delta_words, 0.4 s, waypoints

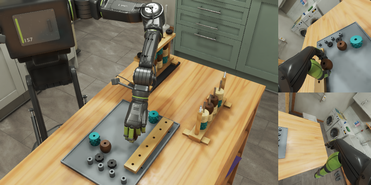R -440 597 609, 0 100 0, 34 0 -94, 96, tips 15 -12 123, 21 106 124, 4 106 125, -13 107 122, -28 104 102. L -42 866 751, 0 100 0, 27 0 96, 35, tips 15 -20 124, 24 -70 126, 7 -69 125, -10 -40 62, -21 -40 56. Base. Camera 938, -1 66 75, 100 2 0

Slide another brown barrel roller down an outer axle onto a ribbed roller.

R away 1 L right 71 up 50 away 39 ccw 6 close 15t501488498i499507499m500506498r500500497l500499498 B500500500
